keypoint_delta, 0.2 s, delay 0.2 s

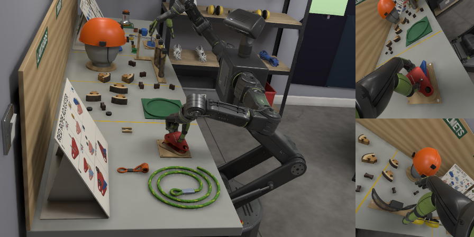R -14 579 2161, 0 100 -1, -100 0 1, 96, tips 15 -12 123, 21 106 124, 4 106 125, -13 107 122, -28 104 102. L 94 758 1378, -2 100 2, 45 3 -89, 30, tips 15 -33 121, 24 -82 125, 6 -75 124, -10 -43 56, -22 -41 51. Base. Camera 1659, 5 44 90, 99 -12 0

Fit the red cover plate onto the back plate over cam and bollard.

R500500499501499501501499501t500500500 L501504498493499518510500484t502486496i499516498m500511497r500501500l501501500 B500500500
